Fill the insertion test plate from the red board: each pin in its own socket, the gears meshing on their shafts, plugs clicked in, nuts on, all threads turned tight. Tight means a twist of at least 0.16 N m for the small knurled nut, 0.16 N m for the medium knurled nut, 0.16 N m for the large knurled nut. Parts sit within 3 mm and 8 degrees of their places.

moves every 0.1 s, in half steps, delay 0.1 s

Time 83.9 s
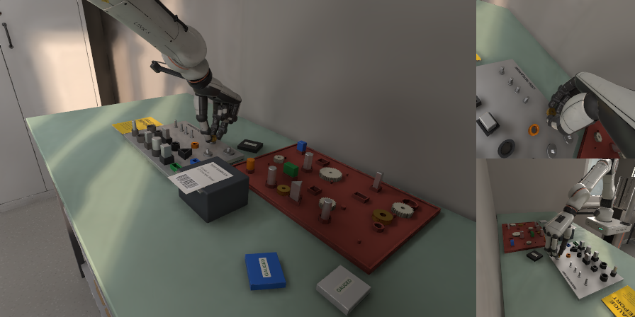C528 R487586454501600500555500583014t522547676i534584677m509581677r486561580l469559572e434481337

R498500498500528500500
R498502498500534500500
R498500496500540500500
R498500498498546498500
R498500498498554498500
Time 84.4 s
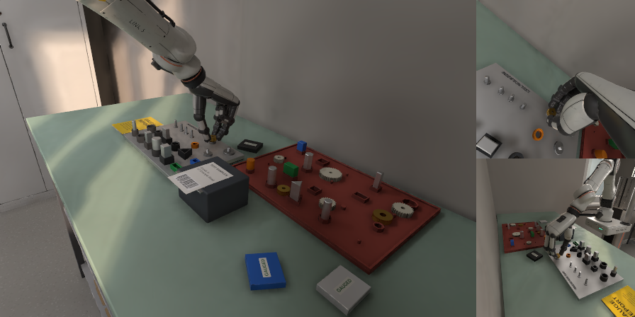C528 R487586454500600500575500566014t522547676i534584677m509581677r486561580l469559572e432482339

R498500498498560498500
R498502498498562498500
R498502498498560498500t501511497m500496499
R500500498498550500500
R500502498498538500500
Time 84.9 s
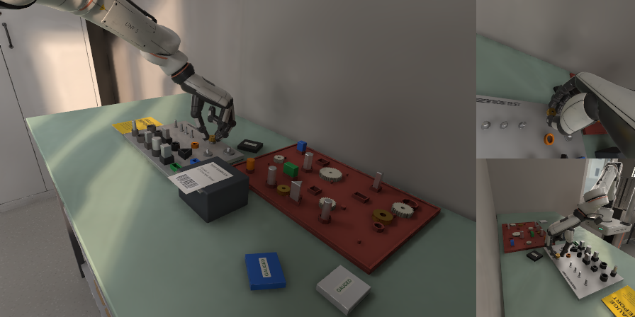C528 R487586454500600500599500513015t521547676i534584677m509582678r486561580l469559572e428494350

R500502498498522500500
hold
hold
hold
Rt501506499i499497499m500498499
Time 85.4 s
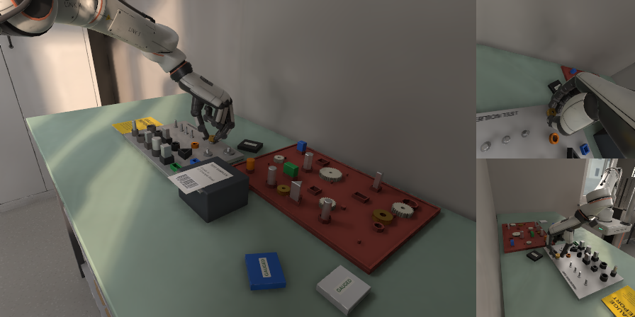C528 R487586454500600500600500499015t521547676i534584677m509582678r486561580l469559572e428498352

Rt500499500i500499500m500499500
Ri500501500m500501500
Rt500499500i500502500m500502500
Rt500499500i500503500m500503500
Rt500498500i500503500m500503500
R500496496t501492500i500508500m500512500r500497504l501498504
Rt501494500i500506500m500510500r500496505
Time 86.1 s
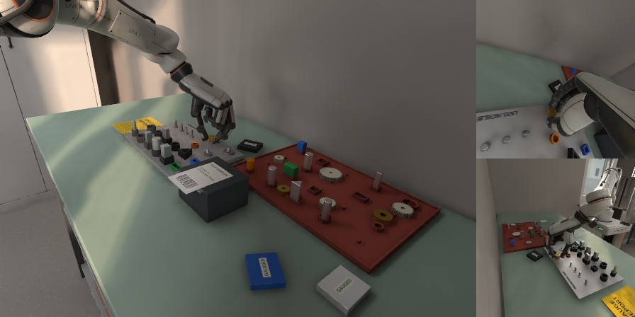C528 R487587454500600499600500499022t520543677i534588677m509586678r486561580l469559572e428498352

Rt501497500r500498509l501497505
Ri500501501r500499507l501499507
Rr500500506
Ri500501500l500500505
Rr500500503
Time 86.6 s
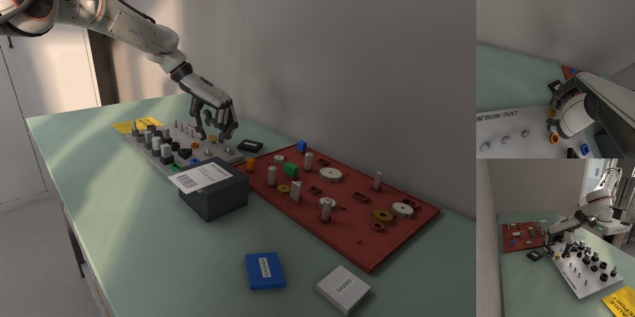C528 R487586454500600499600500499035t521538677i534594678m509595678r486557591l470556582e428498352

hold
R502488496
R506472494
R517462489500498500500
R527466484500494500500
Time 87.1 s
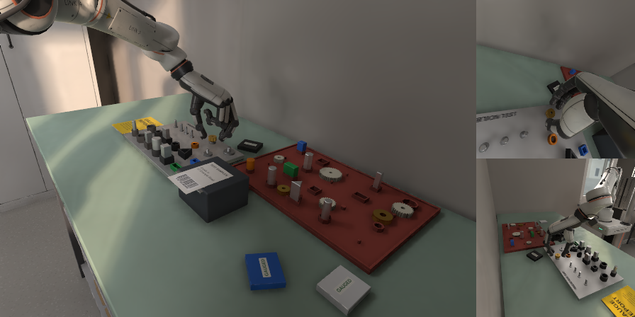C528 R488583453500600500600500500035t521538677i534594678m509595678r486557594l469556584e428496351

R531476482500484500500
R523486485500474500500
R517490487502468500500
R517492489502466500500
R521492487502464500500
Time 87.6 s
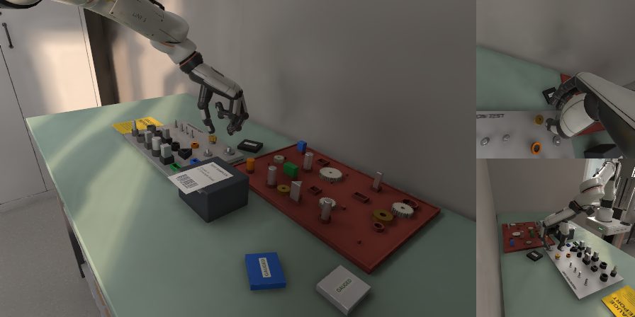C528 R494579450500600499598500521035t521538677i534595678m509595678r486557594l469556584e431487343

R525492485502464500500
R527492484502466500500
R531492482502466500500
R533494480502466500500
R535492480502466500500
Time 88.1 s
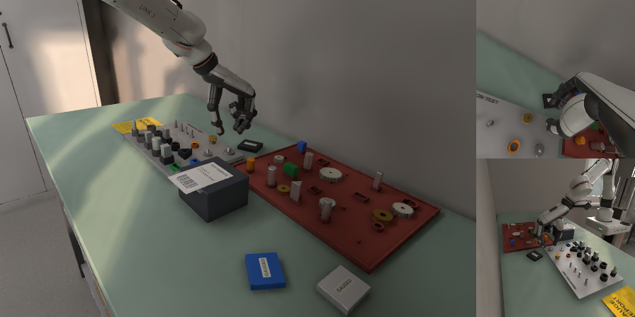C528 R501577446501600499586500552035t521538677i534595678m509595678r486557594l469556584e435481335

R533492480502466502500
R531492482502468502500
R529494482502470500500
R529494484502472500500
R527494484502474502500
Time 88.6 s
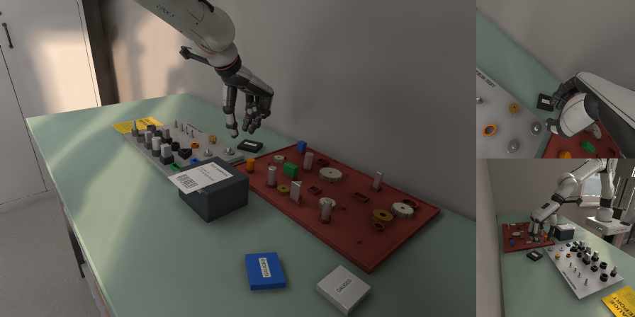C528 R510576442501600499566500575035t521538677i534595678m509595678r486557594l469556584e441479330

R527494484502474502500
R525496485502474502500
R525496485502474502500
R527496484502472502500
R527494484502472500500
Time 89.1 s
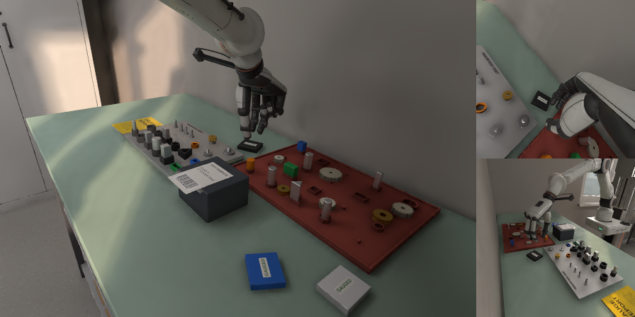C528 R517575438501600499545500589035t521538677i534595678m509595678r486557594l469556584e448481328

R529494482502470502500
R531494482500468502500
R533494482500466502500
R533494480502464502500
R531494482502464502500
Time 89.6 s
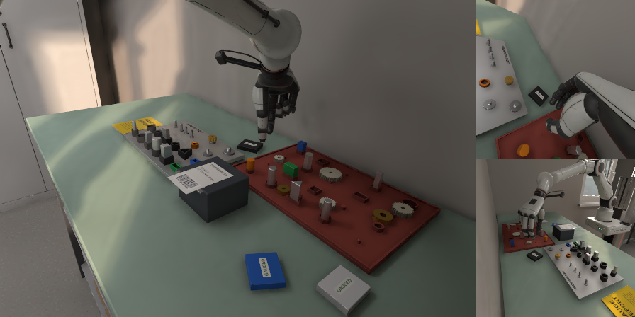C528 R525574434501600499515501599035t521538677i534595678m509595678r486557594l469556584e457487328

R525496485502466502500
R519498487500466502500
R517500487500468502500
R519504487500476502500
R523510485
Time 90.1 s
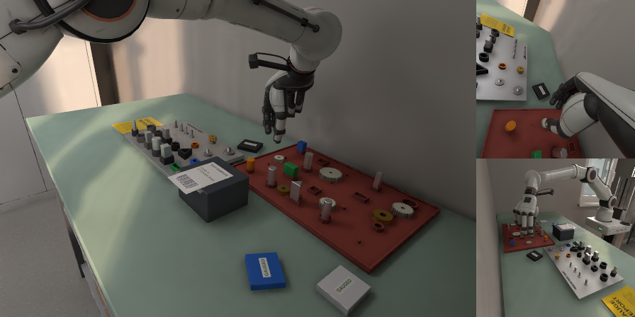C528 R531574431501600500486500599035t521538677i534595678m509595678r486557594l469556584e465497330

R519510487
R506504492
hold
R498498498500500500500
hold
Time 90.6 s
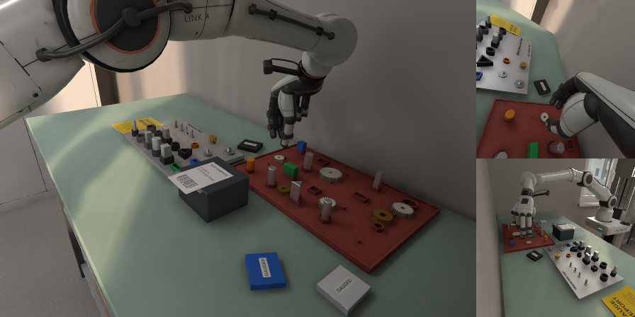C528 R535576429500600500482500598035t521538677i534595678m509595678r486557594l469556584e468503330

hold
R502514498500504500500
R504530496500506500500
R502544496500504500500
R502546496
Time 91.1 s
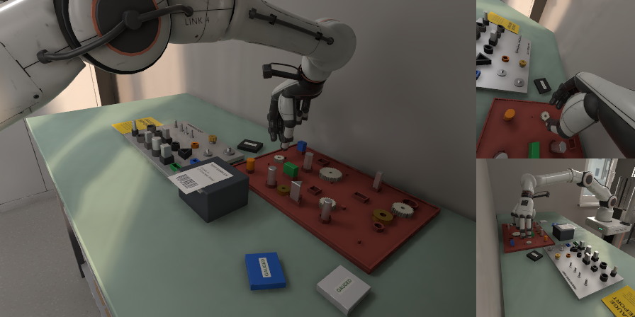C528 R535580429500600500484500599035t521538677i534595678m509595678r486557594l469556584e469504330

R500540498
R500532498
R498522498
R498514498
hold
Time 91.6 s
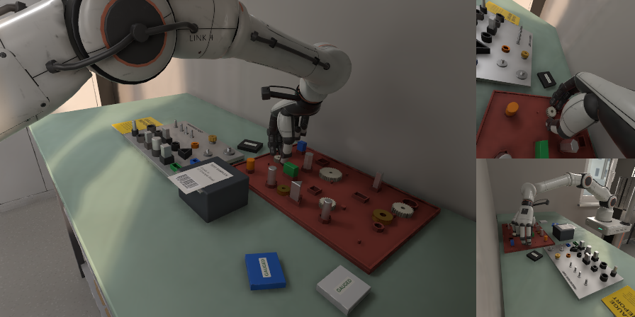C528 R535590429500600500484500599035t521538677i534595678m509595678r486557594l469556584e470506331

hold
Rt500503500i500498500m500497500
Rt500505500i500496500m500495500
Ri500496500m500495500
Rt500505500i500496500m500495500
Rt500505500i500496500m500495500
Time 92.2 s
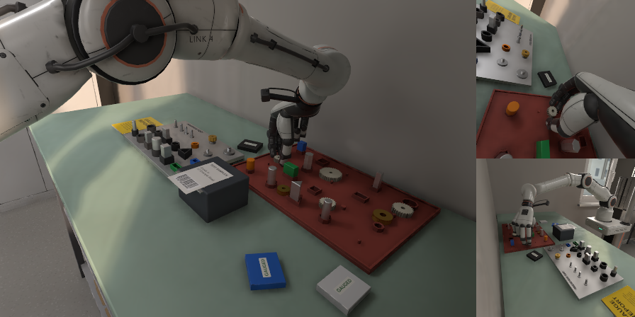C528 R536590429500600500484500599027t522542677i534591678m509590678r486557594l469556584e470506331

Rt500505500i500496500m500495500
Rt500506500i500496500m500495500
Rt500503499i500495500m500494499
Rt500503499i499500500m500498499
Rt500508498i499498499m499497498r500500499l501500499
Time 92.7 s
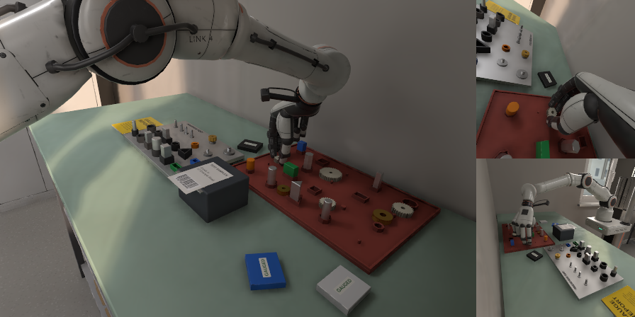C528 R535590429500600500484500599020t522544677i534586678m509585679r486557594l469556584e469506331

Rt501513497i499497499m499496498r500500496l501501496
Rt501516496i499494498m499494497
Rt501514496m500493497r500500496l501501496
Rr500500496l501501497
Ri499494498r500500496l501501497
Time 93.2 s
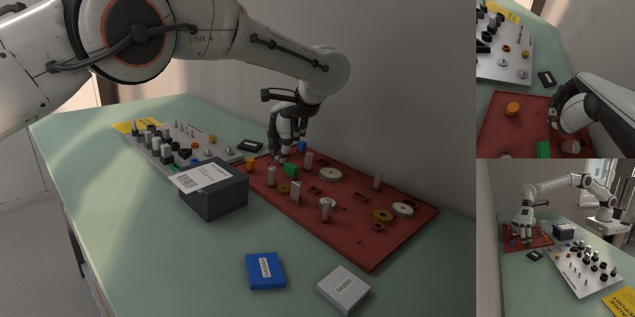C528 R535590429500600500484500599017t521547677i534586678m509585678r486557588l470557579e469506331

Rr500501496l500501497
Rr500501496l500501497
hold
Rr499501496l500501497
hold
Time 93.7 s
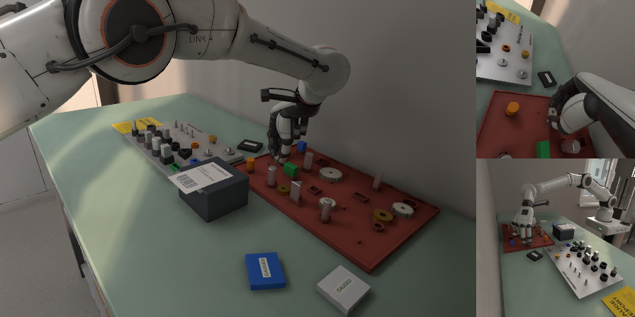C528 R535590429500600500484500599017t521547677i534586678m509585678r486558583l470558575e470506331

hold
R498482498r500502499l500500499
R492466502500502500500
R475458513500504500500t502512497r500502499
R457464523500506500500t501509498i499496499m499495498
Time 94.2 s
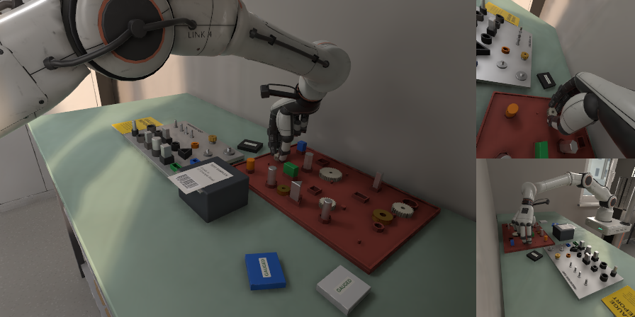C528 R535587430500600500485500599017t521547677i534586678m509585678r486560580l469559572e469504331

R450474529500516500500
R448484529500528500500t501511497i499495499m500494498
R434492534500532500500t502513496i499494498
R419492543500532498500i499493498m500493498
R417492547500532498500
